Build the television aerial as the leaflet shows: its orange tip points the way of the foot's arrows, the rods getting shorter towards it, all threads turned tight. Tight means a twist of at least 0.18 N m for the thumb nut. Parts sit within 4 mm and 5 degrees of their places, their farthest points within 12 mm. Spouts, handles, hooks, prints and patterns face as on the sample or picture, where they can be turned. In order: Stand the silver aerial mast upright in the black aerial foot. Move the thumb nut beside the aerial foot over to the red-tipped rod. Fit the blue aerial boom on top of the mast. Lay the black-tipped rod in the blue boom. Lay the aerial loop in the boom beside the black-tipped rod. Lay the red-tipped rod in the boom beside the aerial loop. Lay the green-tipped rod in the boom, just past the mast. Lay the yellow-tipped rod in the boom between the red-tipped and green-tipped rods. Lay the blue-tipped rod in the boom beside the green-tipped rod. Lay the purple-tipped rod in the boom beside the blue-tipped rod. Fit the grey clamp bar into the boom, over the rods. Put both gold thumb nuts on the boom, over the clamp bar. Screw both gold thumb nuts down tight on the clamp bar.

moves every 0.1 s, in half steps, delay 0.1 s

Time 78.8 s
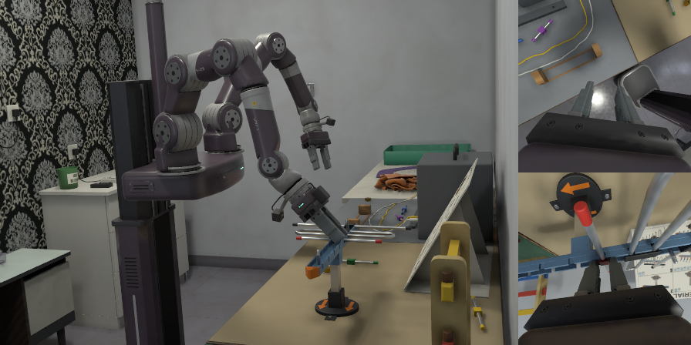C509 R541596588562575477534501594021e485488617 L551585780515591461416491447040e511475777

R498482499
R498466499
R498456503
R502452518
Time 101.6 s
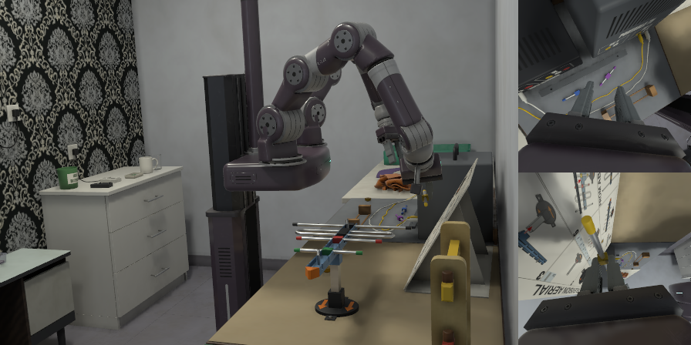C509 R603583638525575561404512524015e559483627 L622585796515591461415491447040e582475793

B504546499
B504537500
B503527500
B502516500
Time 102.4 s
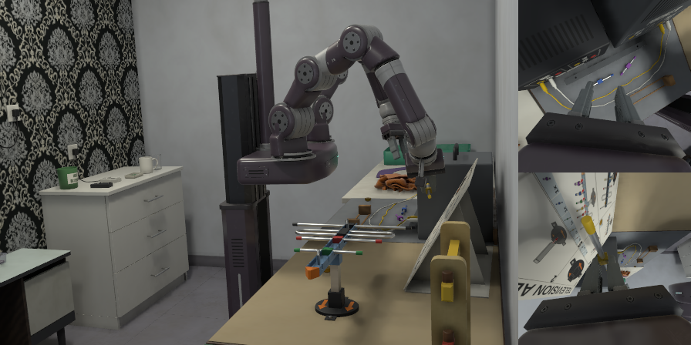C509 R609583654525575562404512524015e565483644 L628584811515591461415492448040e588475809

hold
hold
hold
hold
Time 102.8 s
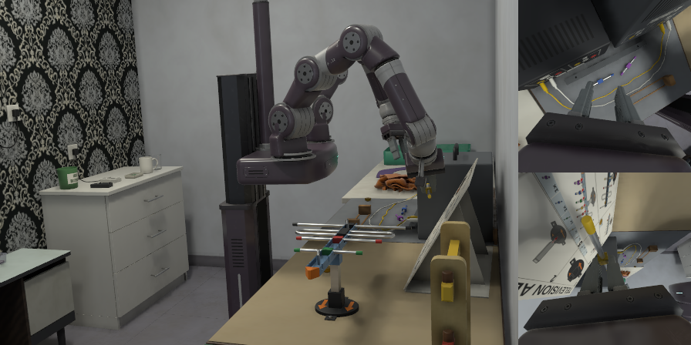C509 R610583655525575562404512524015e565483644 L629585812515591461415491448040e589475810

hold
R492498494499504502500
R485498487499508502500
R474500474498516503500
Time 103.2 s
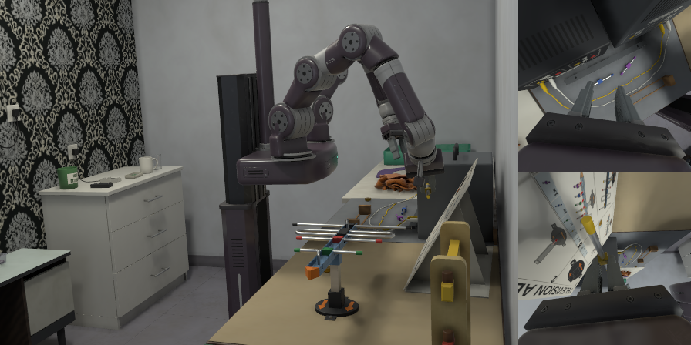C509 R608583653526575560404512527015e564482644 L629585812515591461415491448040e589475810

R462502464495522507500
R453500452493528510500
R447500446493534510500
R445500442493536510500
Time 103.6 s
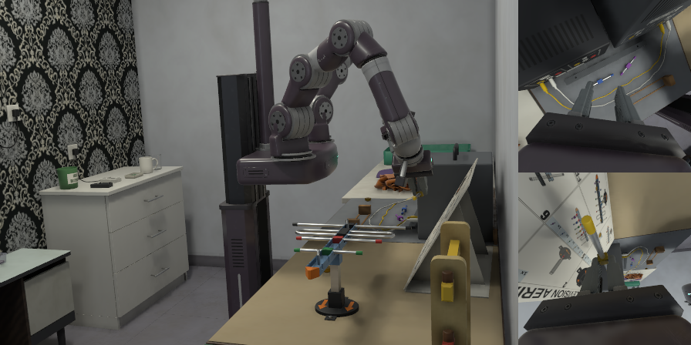C509 R599583643534579551412508546015e556479641 L628585812515591461415491448040e589475810

R444500441493536510500
R444500441494536508500
R443500443495536507500
R443502443498536506500
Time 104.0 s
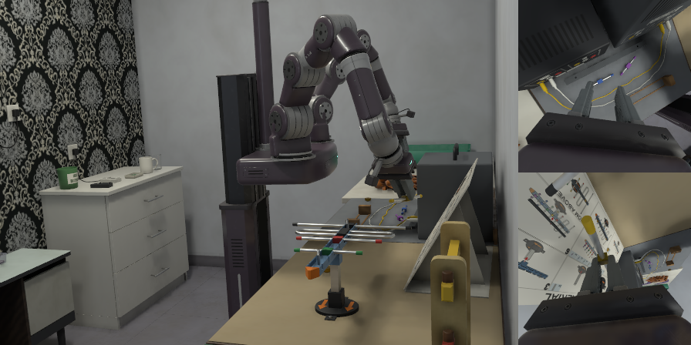C509 R588583631542583538427506568015e546476638 L628585812515591461415491448040e589475810

R443500443497538505500
R443500443498538503500
R444500441499538502500
R444498441497538500500
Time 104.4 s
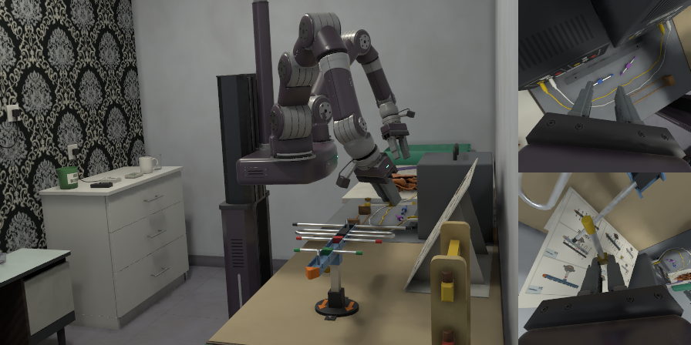C509 R576583618549584524449505586015e536475636 L628585812515591461415491448040e589475810

R444498441498538499500
R444498441500538497500
R444500441500536497500
R444500441500536497500
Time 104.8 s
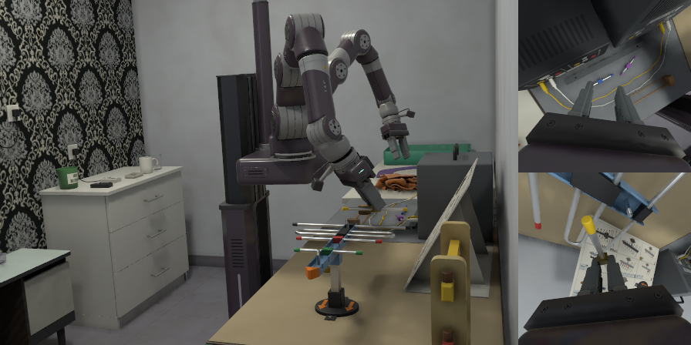C509 R564583605555583509475506597015e527475633 L628585812515591461415491448040e589475810

R444498441501538496500
R444498441501538496500
R444500441500538493500
R443502443501536491500
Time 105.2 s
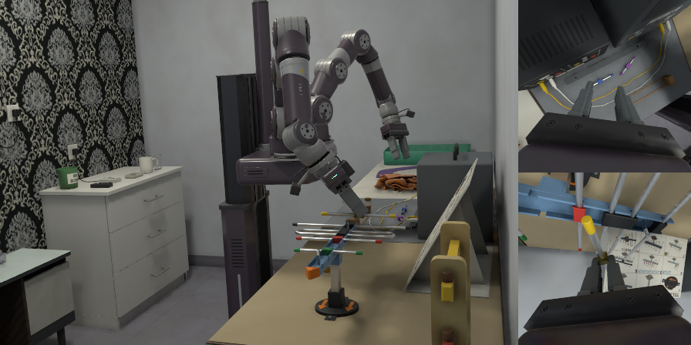C509 R552583592559581494503506600015e518477630 L628585812515591461415491448040e589475810

R444506444501536491500
R447510446500534490500
R455512453500530490500
R465514466500522493500
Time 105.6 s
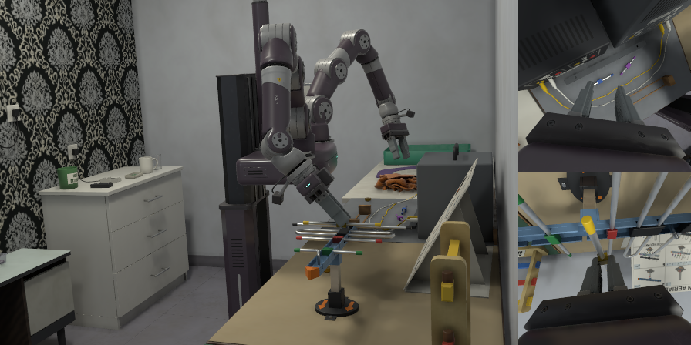C509 R541585580562576480528503596015e510482627 L628585812515591461415491448040e589475810

R476514476501514496500
R486510488501508498500
R495506497
hold
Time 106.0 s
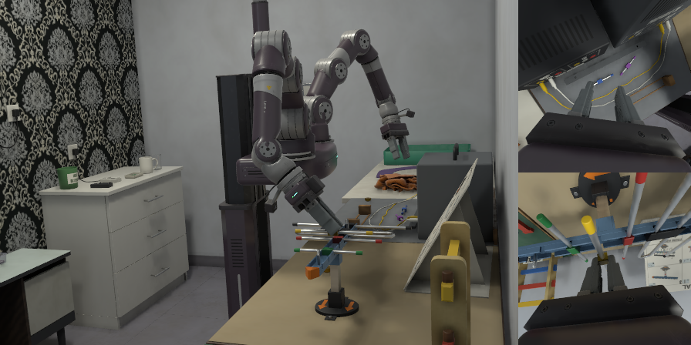C509 R537588577562575476535502594015e508485625 L628585812515591461415491448040e589475810

R502500501
hold
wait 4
R500500503
hold
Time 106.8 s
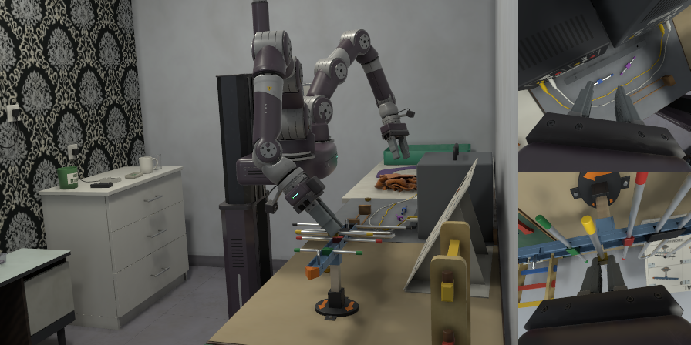C509 R538588577561575476534502594015e508485625 L628585812515591461415491448040e589475810

hold
hold
R498502499
R498506499
R497510498
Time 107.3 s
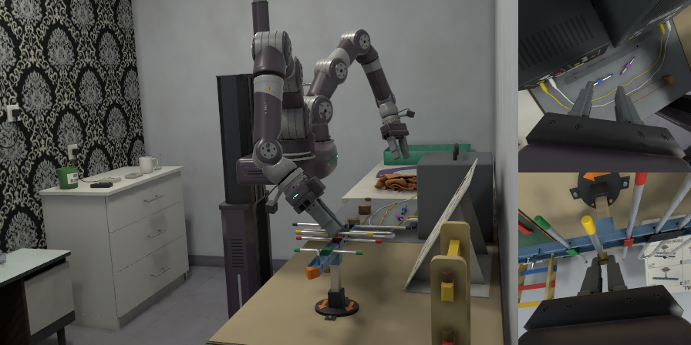C509 R538589577562575476534502594015e508486624 L628585812515591461415491448040e589475810

R497514498
R497516498501502498500
R498518499
R498516499
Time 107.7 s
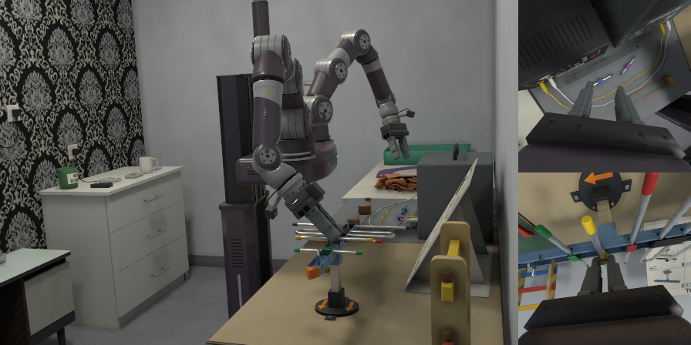C509 R537592576562575476535501594015e507489622 L628585812515591461415491448040e589475810

R499512502
R499508502
R499506502
R500502500
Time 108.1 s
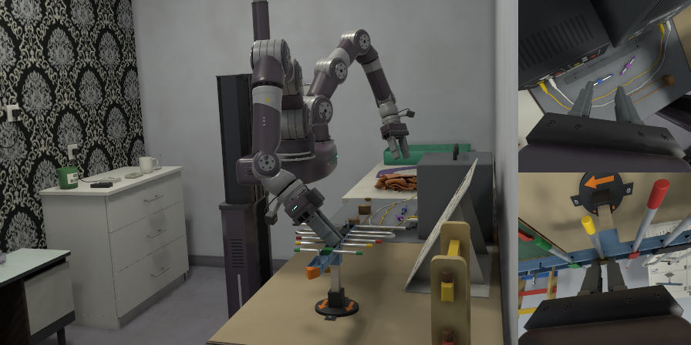C509 R537595576562575476535501594015e507491621 L628585812515591461415491448040e589475810

hold
hold
R500500500500498500510
R500500500500498500506
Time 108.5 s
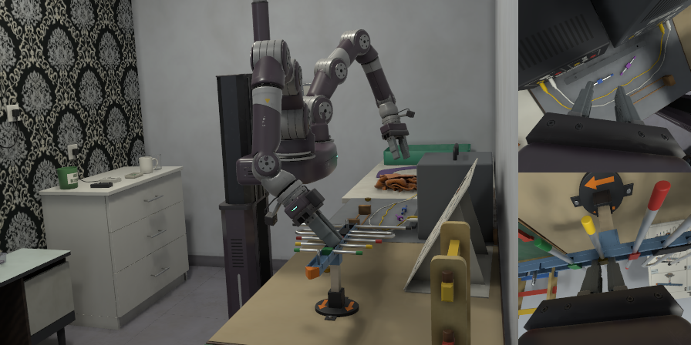C509 R537595576562575476535501594019e507491621 L628585812515591461415491448040e589475810

hold
hold
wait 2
R499490502 L497500505502504497500
R499478502 L493500510505508493500
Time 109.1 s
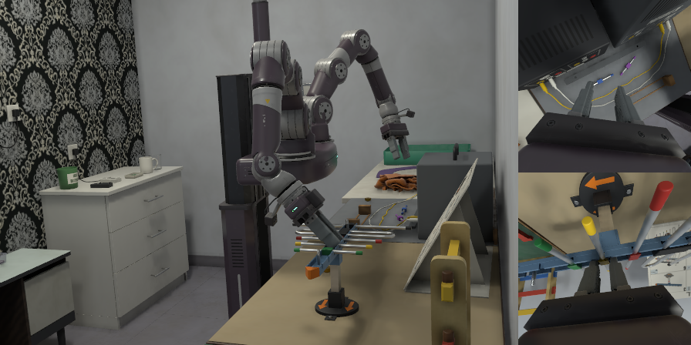C509 R537595576562575476534501594021e507490622 L628585812515591461415492448040e588475810

R500462503 L489500516507514490500
R503452510500498500500 L484500523510520485500
R510452527503492502500 L479500529514524480500
R520458548507488505500 L478500531516526477500
